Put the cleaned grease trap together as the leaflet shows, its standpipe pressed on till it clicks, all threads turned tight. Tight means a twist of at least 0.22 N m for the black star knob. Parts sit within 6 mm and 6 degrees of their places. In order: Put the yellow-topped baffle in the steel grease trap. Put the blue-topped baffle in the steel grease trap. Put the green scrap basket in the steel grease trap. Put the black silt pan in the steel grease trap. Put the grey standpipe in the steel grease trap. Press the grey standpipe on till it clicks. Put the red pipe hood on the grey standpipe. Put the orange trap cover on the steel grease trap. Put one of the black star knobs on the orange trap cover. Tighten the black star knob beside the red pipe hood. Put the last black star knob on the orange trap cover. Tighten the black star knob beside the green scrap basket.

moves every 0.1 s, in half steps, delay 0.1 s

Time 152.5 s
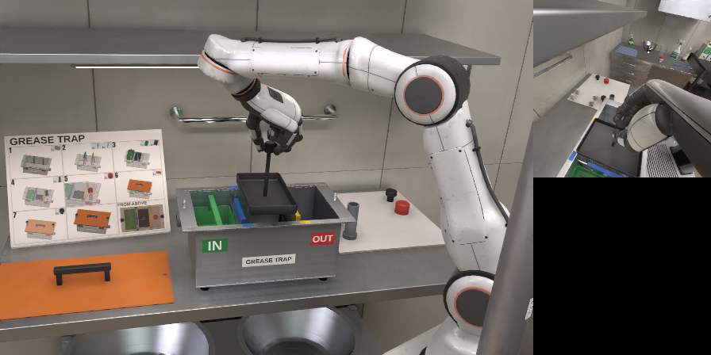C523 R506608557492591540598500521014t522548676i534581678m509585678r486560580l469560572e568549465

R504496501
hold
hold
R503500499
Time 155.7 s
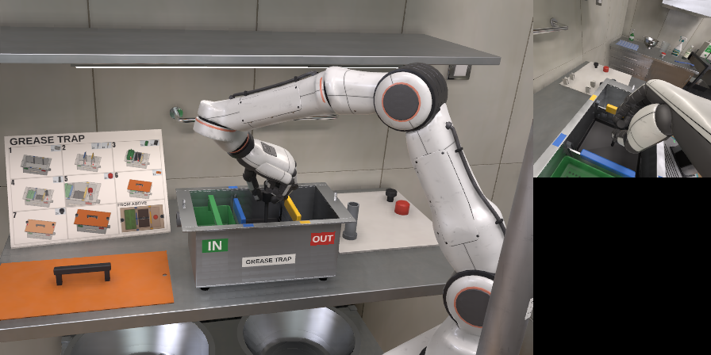C523 R507643558496593536598495522014t522548676i534581678m509585678r486561579l469560572e561554470

R504536498i497490496m499487494
R504524498
R503514499
R503510499
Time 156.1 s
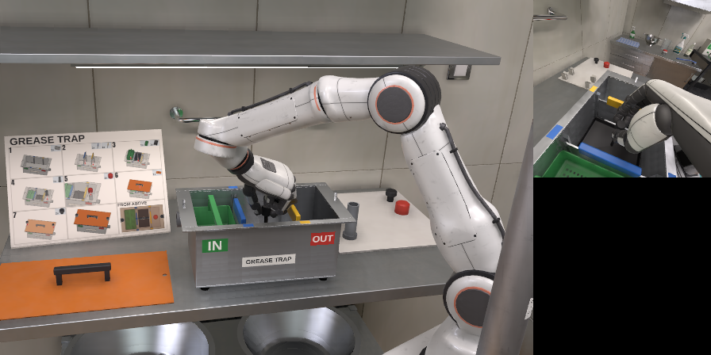C523 R507651558496593536598496522014t522548676i533581677m509584678r486561579l469560572e559555471

R503504499
hold
hold
Rt501510497i499495498m500494497
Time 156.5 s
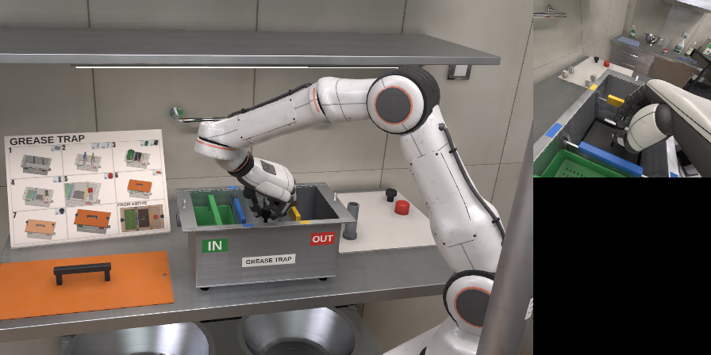C523 R507652558496593536598496522014t523548676i533582677m509584677r486561579l469560572e559555472

Rt499500500i500499500m500499500
R503498499t500499500i500501500m500501500
R503496499t500498500i500502500m500502500
Rt500498500i500502500m500502500
